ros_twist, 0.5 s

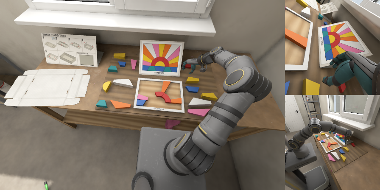R 582 -81 92, -1 0 -100, 66 75 -1, 39, tips 13 13 104, 18 65 105, 3 65 105. Base. Camera 7 165 692, 51 5 -86, 10 -100 0

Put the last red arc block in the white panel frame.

twist: {linear: {x: 0.155, y: -0.045, z: -0.017}, angular: {x: 0.00, y: 0.01, z: -1.47}}
gripper: {position: 0.039}
thumb: {thumb_x: 0.000, thumb_y: 0.000, thumb_z: 0.000}
index: {index_x: 0.000, index_y: 0.000, index_z: 0.000}
middle: {middle_x: 0.000, middle_y: 0.000, middle_z: 0.000}
cmd_vel: {linear: {x: 0.000, y: 0.000}, angular: {z: 0.000}}
